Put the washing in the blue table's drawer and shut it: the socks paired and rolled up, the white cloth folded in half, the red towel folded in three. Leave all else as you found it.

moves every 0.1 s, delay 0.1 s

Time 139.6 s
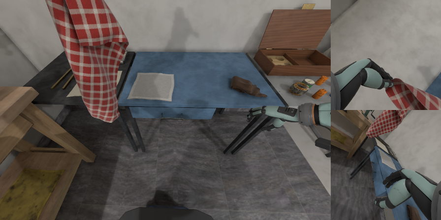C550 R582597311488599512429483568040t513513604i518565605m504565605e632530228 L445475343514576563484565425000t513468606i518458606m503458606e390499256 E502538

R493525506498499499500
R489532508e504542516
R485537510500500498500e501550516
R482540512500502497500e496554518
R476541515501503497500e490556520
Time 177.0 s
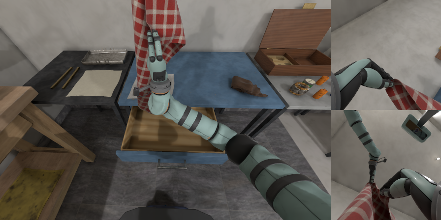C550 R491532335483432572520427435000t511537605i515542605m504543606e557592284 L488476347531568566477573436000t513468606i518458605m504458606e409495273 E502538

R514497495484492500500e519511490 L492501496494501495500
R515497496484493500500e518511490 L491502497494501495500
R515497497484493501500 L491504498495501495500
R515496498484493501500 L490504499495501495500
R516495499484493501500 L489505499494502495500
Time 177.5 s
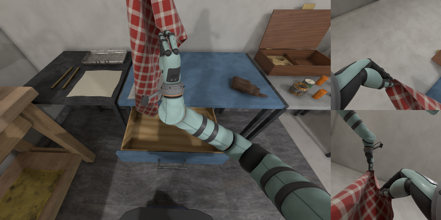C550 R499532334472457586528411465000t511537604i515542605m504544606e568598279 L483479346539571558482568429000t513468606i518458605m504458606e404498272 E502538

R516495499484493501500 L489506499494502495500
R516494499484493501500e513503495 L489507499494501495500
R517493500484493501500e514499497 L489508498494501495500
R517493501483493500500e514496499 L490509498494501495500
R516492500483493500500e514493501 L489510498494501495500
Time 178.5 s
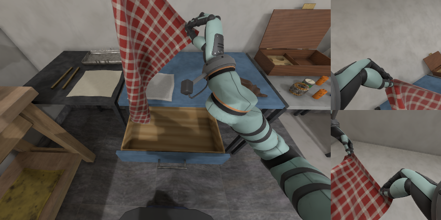C550 R515527335447513584530410532000t511537604i515542605m504544606e584594278 L471492344556573539491553415000t513468606i518458605m504458606e392506268 E502538

R512489495483493500500e511480508 L492515489494501495500
R511489493483493501500e510479508 L493516488494502495500
R510490492483492501500 L494516486494502495500
R508491490483492500500 L495517484494501495500
R507491487483493500500 L496516482494501495500
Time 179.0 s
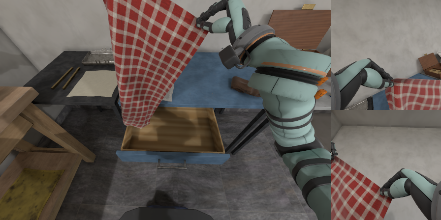C550 R521523331435539566523428566000t511537604i515542605m504544606e591581283 L467503337565570529494543410000t513468606i518458605m504458606e383512261 E502538

R507492485483493500500 L497516479494501495500
R506492484483492501500 L498516477494502495500
R505493482483492501500 L498516476494502495500
R504494480483493500500 L499515474494501495500
R504494478484493500500 L500515473494501495500
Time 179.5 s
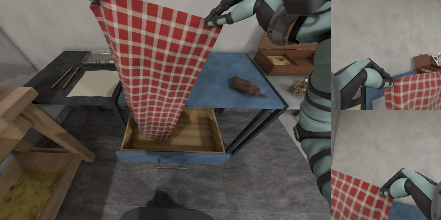C550 R523520321427555541513453587000t511537604i515542605m504544606e597566285 L466512325572566521496534406000t513468606i518458605m504458606e377516251 E502538

R503494477484493500500 L500515472494502495500
R503495480486493500500 L500512476495502496500
R502496485489494500500 L500508481496501497500
R501498492494497500500 L500504489
R501499497
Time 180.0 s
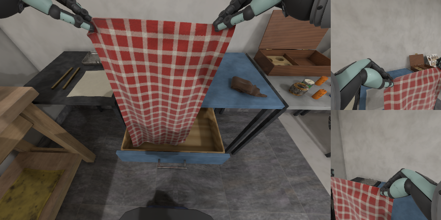C550 R524519312424562520504473596000t511537604i515542605m504544606e604556283 L465519314577562514497526404000t513468606i518458605m504458606e373519244 E502538

hold
hold
hold
hold
R500498498
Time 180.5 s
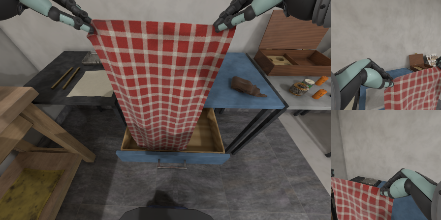C550 R524519312424562520504474596000t511537604i515542605m504544606e604555283 L465519314577562514496526404000t513468606i518458605m504458606e373519243 E502538

L500498499
hold
hold
hold
L500498498
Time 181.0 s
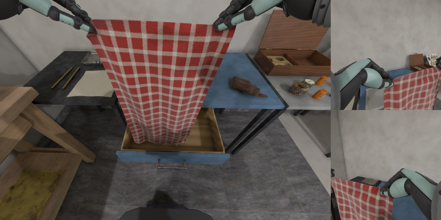C550 R524519312424562520504474596000t511537604i515542605m504544606e604555283 L465519314577562514496526404000t513468606i518458605m504458606e373519243 E502538

hold
hold
hold
hold
hold
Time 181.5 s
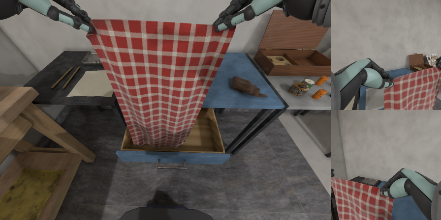C550 R524519312424562520504474596000t511537604i515542605m504544606e604555283 L465519314577562514496526404000t513468606i518458605m504458606e373519243 E502538

hold
hold
hold
hold
hold
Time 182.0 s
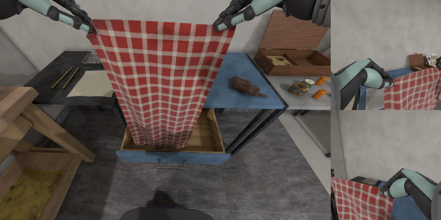C550 R524519312424562520504474596000t511537604i515542605m504544606e604555283 L465519314577562514496526404000t513468606i518458605m504458606e373519243 E502538

hold
hold
hold
hold
hold
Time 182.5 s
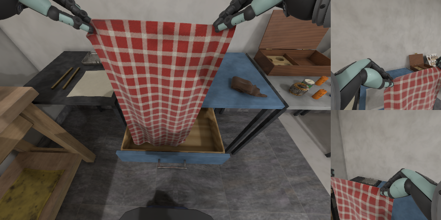C550 R524519312424562520504474596000t511537604i515542605m504544606e604555283 L465519314577562514496526404000t513468606i518458605m504458606e373519243 E502538

hold
hold
hold
hold
hold
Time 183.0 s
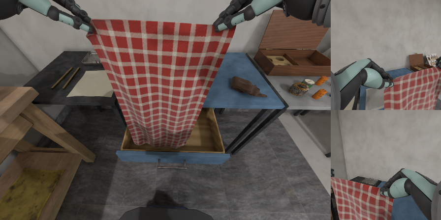C550 R524519312424562520504474596000t511537604i515542605m504544606e604555283 L465519314577562514496526404000t513468606i518458605m504458606e373519243 E502538

hold
hold
hold
hold
hold
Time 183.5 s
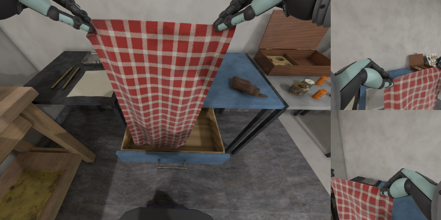C550 R524519312424562520504474596000t511537604i515542605m504544606e604555283 L465519314577562514496526404000t513468606i518458605m504458606e373519243 E502538

hold
hold
hold
hold
hold
R500506498500500499500 L500508498500500502500
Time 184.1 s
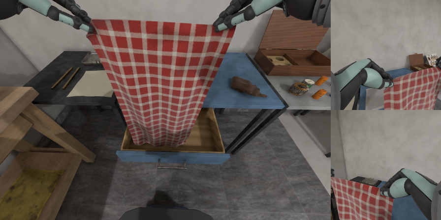C550 R524519312424562520504474596000t511537604i515542605m504544606e604555283 L465519314577562514496526404000t513468606i518458605m504458606e373519243 E502538

R500515499500501497500 L500519499500499504500
R500522508499502494500e498514500 L501526508500498506500
R501525518499502492500e493517502 L502528519500498508500
R501526527500502491500e491519503 L503528528500498508500
R501526533500503491500e489518504 L502526532500498508500
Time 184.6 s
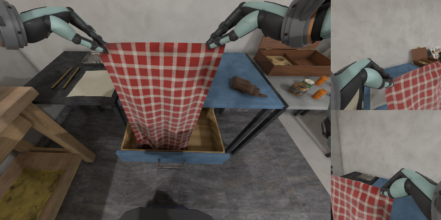C550 R524530318431569521504474597000t511537604i515542605m504544606e604561283 L466532320570570516496526403000t513468606i518458605m504458606e374520246 E502538

R501525533500503492500e487517504 L502525533501497509500e512498529
R501523532500503492500e486516504 L502523533501497509500
R501523532500503491500e486514504 L502523532501497509500
R501525533500503491500e486513504 L502525532501497509500
R501525534500503491500e486512504 L502524533501497509500
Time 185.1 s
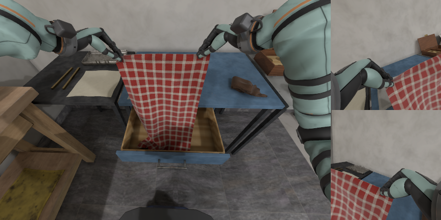C550 R525547339446581523504475597000t511537604i515542605m504544606e595571285 L466548341555581519496526403000t513468606i518458605m504458606e382520265 E502538

R501525532500502491500e486511504 L502525533500497509500
R501526526500502492500 L502526527500498508500
R501528516499503492500 L501528516499498508500
R500528495497502494500 L500528495498498507500
R500528477496501496500 L500528476496499505500
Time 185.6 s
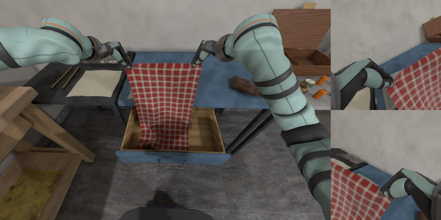C550 R525563348459589522504478597000t511537604i515542605m504544606e591576284 L467565350542589519496523403000t513468606i519458605m504458606e388524274 E502538

R500527468495501497500 L499527468495499503500
R499528467494501497500 L499528467495499503500
R499529468494500497500 L499529468494500504500
R500529469494500497500 L498530469494500504500
R500529469494500497500 L499529469494500503500
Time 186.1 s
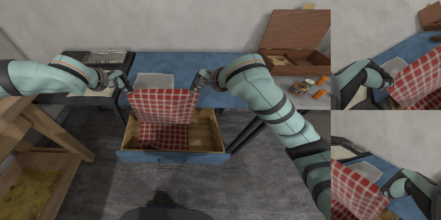C550 R524579334464592514503486599000t511537604i515542605m504544606e596583279 L466580336536592512496514401000t513468606i519458605m504458606e385527273 E502538

R500529468493500497500e505514488 L499529468494500503500
R499528467493500497500e503514488 L499529467494500504500e500506502
R499528467494501497500 L499529467494499504500
R500528468494501496500 L499528468494499504500
R499529469494500496500 L499529468494500504500
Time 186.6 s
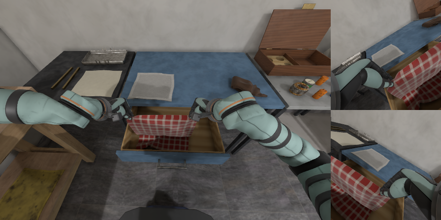C550 R524597314470595503504498600000t511537604i515542605m504544606e599591271 L466599317530595501496502400000t513468606i519458605m504458606e384533274 E502538

R499530472495500497500 L499530471495500504500
R500531478496501496500 L499531477496499504500
R500531497501501495500 L500531496502499505500
R501531517507501494500 L501530516508499506500e514525518
R502531527510501493500 L501530525510499507500e516525518
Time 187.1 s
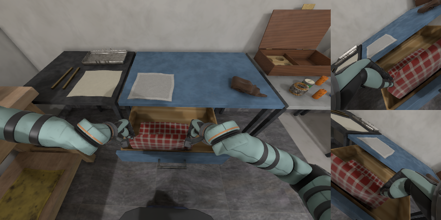C550 R523615310478598503505498600000t511537604i515542605m504544606e599600264 L466616312522598502497503400000t513468606i519458605m504458606e388544281 E502538

R501530529511501493500 L501529527511499507500e516527515
R501530528512501493500 L501528527512499506500e516528513
R502530528512502493500 L500528526512499506500e517529511
R502529529511502493500 L500529527512498507500e518529510
R501529529511501493500 L500528528512498507500e519528508
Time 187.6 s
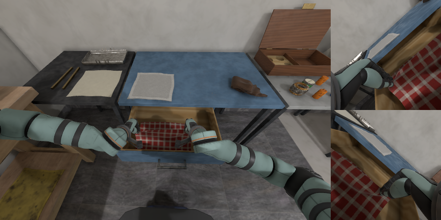C550 R524631325490597521506479598000t511537605i515542605m504544606e596602263 L466632326511597521497521402000t513468606i518459605m504459606e395557286 E502538

R502530529512501493500 L500527527511499506500e519528507
R502528529511501493500 L500526527510499506500e519525506
R503522527507501496500 L500522526507499504500e518519505
R503515524 L499516523504499502500e515510505
R503510520501500499500 L498511519
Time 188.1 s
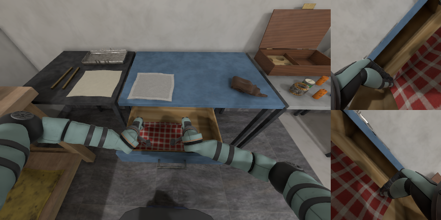C550 R524647342500593537504463593000t511536605i515542605m504544606e588603268 L467647342502593537496537407000t513468606i518459605m504459606e407571290 E502538

R503507516 L498506516
R503503509 L498502509
R503499503501501500500
L498498500
hold
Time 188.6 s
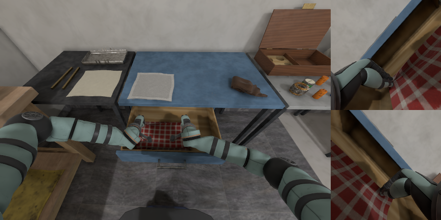C550 R524650346501593537504463593000t511537605i515542605m504544606e586602269 L468649347502593537496537407000t512468606i518459605m504460606e409572291 E502538

Li498512495m500506497
Rt503510496i502494498m500497497 Lt501485494i499506497m499501498
R502498500t502497499i502504500m500506499 Lt501499498i500494500m499491500
Rt501486500i502513500m500511499 Lt501508499i501488501m500487500
Rt501485500i501515500m500511499 Lt501511499i500487500m500488500
Rt501487500i501515499m500509499 Lt500511499i499488499m500490500
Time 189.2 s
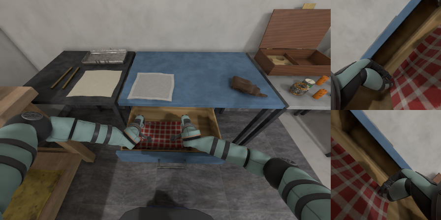C550 R525650346501593537504463593012t512528604i518550605m503554606e586602269 L467649347501593537497537407011t513472605i518449606m504449605e409572291 E502538

Rt500494500i500511499m500504499 Lt500506500i500494500
Rt500499500i500503500m500501500 Lt500502500i500498500m500497500
R500498500i500499501m500499500 L500497501
R500494507i500497501 L500494507t500499500
R501490513m500499500 L501491512
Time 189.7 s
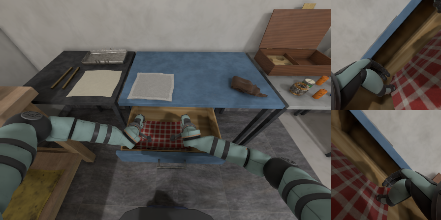C550 R525649347501593537504463593023t512522604i518558605m503557605e586602269 L467649348501593537497537407022t513478604i518443605m503444605e409572291 E502538

R501493509i500498500 L501493509
Ri500499500
hold
hold
R500485497 L500485497e498490502
R500470495499500500500 L500470496e493479502
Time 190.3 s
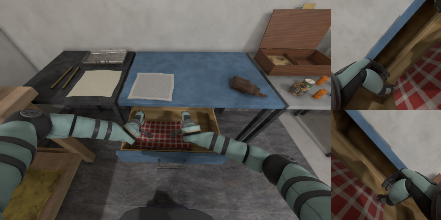C550 R525647350501593537504463593021t512523604i518556605m503556605e586600272 L467646351501593537497537407021t513477604i518443605m503444605e409568292 E502538

R501458495496500500500e509486508 L500458497497500500500e490469502
R500451496494500500500e507482512 L500451498493500500500e491461502
R499448499493500500500e502481515 L500449502492500500500e493458502
R497451503492500500500t500497500i500503500m500503500e496481517 L499452508491501501500t500503500i500497500m500497500e497459501
R494464510491501501500e487483519 L498464517491502501500e502467502
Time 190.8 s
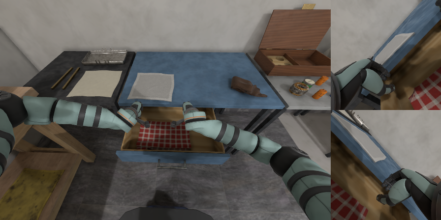C550 R525625349501595530504470595021t512523604i518556605m503556605e589593276 L467625350501595530497530405021t513477604i518444605m503444605e404553293 E502538

R491477518490503501500e479483520 L498476524491503501500
R490484524491504501500t500496500i500504500m500504500 L496484530490503501500t500504500i500496500m500496500
R489486527491504501500i500502500m500502500 L496486533491503501500t500503500i500498500m500498500
R489488528491503500500t500494500i500506500m500505500 L496487534491504501500t500506500i500495500m500495500
R489487527492503500500t500498500i500502500m500502500 L496487533491504501500t500502500i500498500m500498500
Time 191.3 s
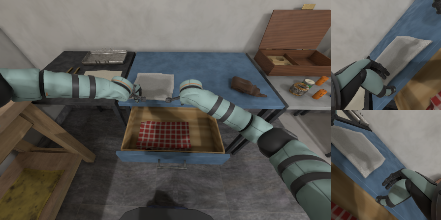C550 R520613359500599512510488599030t512518604i518561605m503561605e578584287 L465613364500599512491512401030t512482604i518439605m503439605e409539295 E502538

R490489522493503501500t500495500i500505500m500505500 L497488527493503500500t500505500i500495500m500495500
R493491516495503501500 L498490520496502500500
R497494508 L500495510498501501500
hold
R501498499 L500498498500500500500
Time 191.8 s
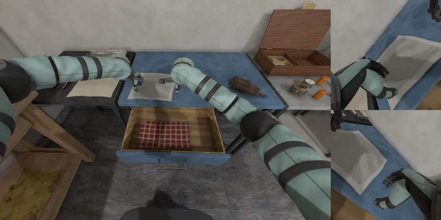C550 R515609370500600499514501599041t512513604i518566605m503566605e564575293 L464608377500600500486500401041t512487604i518434606m503434605e418539298 E502538

hold
hold
B501500500
B508501502
B520502504
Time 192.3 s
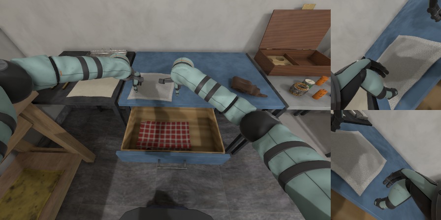C550 R515609370500600500514500599042t512512604i518566605m503567605e564575294 L464608377500600500486500401042t512488604i518434605m503433605e417539299 E502538

B532503506
B541503508
B544504509
L501498499 B542504508
B534503507
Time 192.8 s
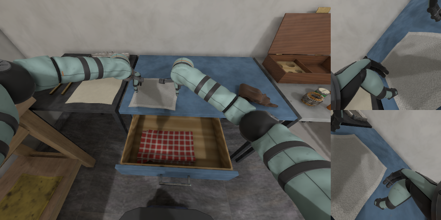C550 R515609370500600500514501599042t512512604i518566605m503567605e564574294 L464609377500600499486499401042t512488604i518434605m503433605e417539299 E502538

B521502505
B508501502
hold
hold
hold
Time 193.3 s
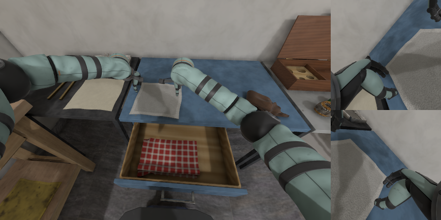C550 R515608369500600500514500599042t512512604i518566605m503567605e565575292 L464608376500600500486500401042t512488604i518434605m503433605e417538297 E502538

hold
hold
hold
hold
hold
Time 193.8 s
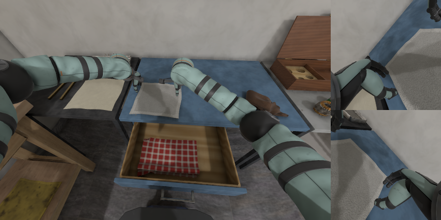C550 R515609370500600500514500599042t512512604i518566605m503567605e564575293 L464608377500600500486500401042t512488604i518434605m503433605e417539298 E502538

hold
R501512499 L501513499
R502525499 L502526499
R503527499 L502528499
R502523498 L502524499
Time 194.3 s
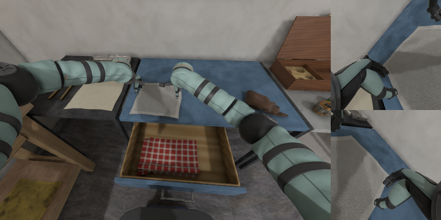C550 R516615370500600500514500599042t512512604i518566605m503567605e564577292 L464614377500600500486500401042t512488604i518434605m503433605e418543299 E502538

R501518497 L501518498
R501512498 L501511498
L500505498
R501501498
Rt501499500
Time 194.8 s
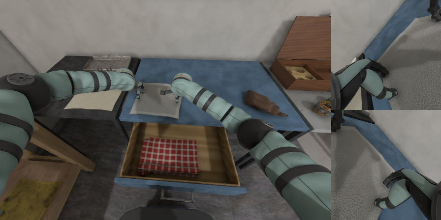C550 R516624370500600500514500599042t512512604i518567605m503567605e564581291 L465623378500600500486500401042t512487604i518433605m503433605e420549300 E502538

Rt501503500i500497500m500498500 Lt500497500i500503500m500502500
Rt500505500i500495500m500496500 Lt500495500i500505500m500505500
hold
Rt500505500i500495500m500496500 Lt500495500i500505500m500505500
Rt500504500i500495500m500496500 Lt500496500i500505500m500504500
Rt500504500i500495500m500496500 Lt500496500i500506500m500504500
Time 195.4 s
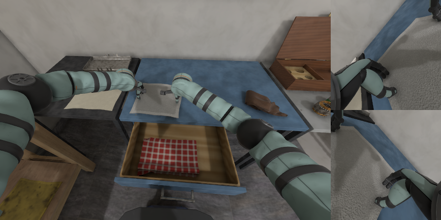C550 R516624370500600500514500599035t512516604i518563605m503563605e563581291 L465623378500600500486500401035t512484604i518437606m503437605e420549300 E502538

Rt500504500i500494500m500496501 Lt500496500i500506500m500504500
Rt500504500i500494500m500496501 Lt500496500i500506500m500504501
Rt500505500i500494500m500496500 Lt501495500i500506500m500504501
Ri500494500m500495500 Li500507500m500504500
Rt500505500i500494500m500495500 Lt500495500i500507500m500505500
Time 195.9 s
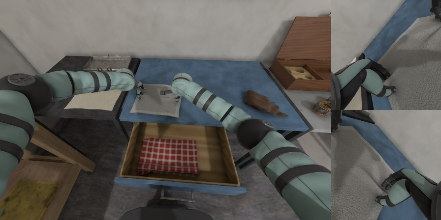C550 R516623370500600501514500599024t512520605i518556606m503557605e563581291 L465623378500600500486500401025t512481605i518444606m503443605e420549300 E502538

Rt500505500i500493500m500495500 Lt500495500i500507500m500505500
Rt500505500i500493499m500495500 Lt500494500i500508499m500505500
Rt500506500i500492499m500495500 Lt500494500i500508499m500505500
Rt500506499i500493499m500496500 Lt500494499i500507499m500505500
Rt500506500i500494500m500496501 Lt500493499i500506499m500505500
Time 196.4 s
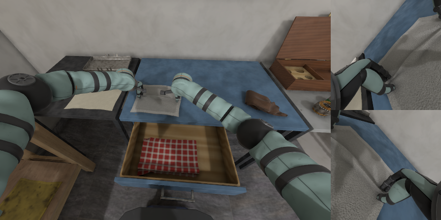C550 R516623370500600500514500599012t513525605i518548606m503550605e563581291 L465623378500600500486500401013t512477605i518453606m504450605e420549300 E502538

Rt500507499i500494499m500495500 Lt500493499i500506499m500505500
Rt500502500i499493499m500495500 Lt500498500i500502500m500505500
Ri499495498m500494499 Lm500505500
Rt500507498m500498498 Li499501499m500506499
Rt501516496i499491497m500495498 L500503498m500506499
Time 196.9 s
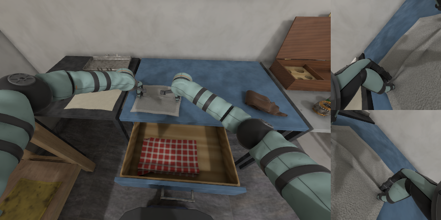C550 R516623370500600500514500599007t512524606i518542606m503546606e563581291 L465623378500600500486500401007t513475605i518455606m503456606e420549300 E502538

Rt502524492i499488495m500493496 Lt500493499i499504499m500502499
Rt503526491i498487494 Lt501486496i499509497m500504498
Rm501492497 Lt502479493i499514495m501506496
Ri495489495 Lt502477492i499515494m501508496
Rm501492497
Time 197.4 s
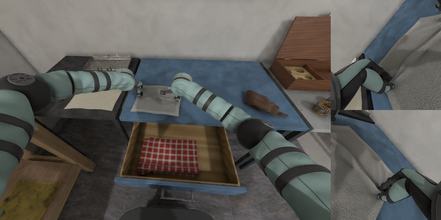C550 R516623370499600500514500599005t512526605i521540605m503546605e563581291 L465623378500600500486500401004t512473605i518456606m503457606e420549300 E502538

Rt503525491i496487494 Lm500507496
R501502500 Lt503478492i501514494
Lm500507496
R501500500 L499502499
R501493500 L499494499
R500484499 L500485498
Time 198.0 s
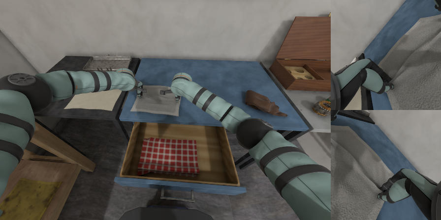C550 R516623370499600500514500599004t512527605i517542605m503546606e563581291 L465623378500600500486500401003t511473605i515457605m503458605e420549300 E502538

R501474497 L502474495
R502466492t503523491 L503465490e495477497
R504460485500498500500 L506460482500499500500
R508458480500497500500e517490502 L509458476500497500500
R509458477500497500500e519489502 L509458473500497500500
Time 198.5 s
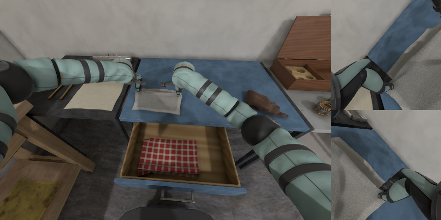C550 R517607366499600500513500599003t512528605i517543606m503545606e570576292 L467607372500600500487500401003t511473605i515457605m503458606e415534297 E502538

R509460477499497499500 L509460473499497500500
R508466481499497499500 L507466476499497500500
R506473485 L506474481
R503485491499499500500 L503485489
hold
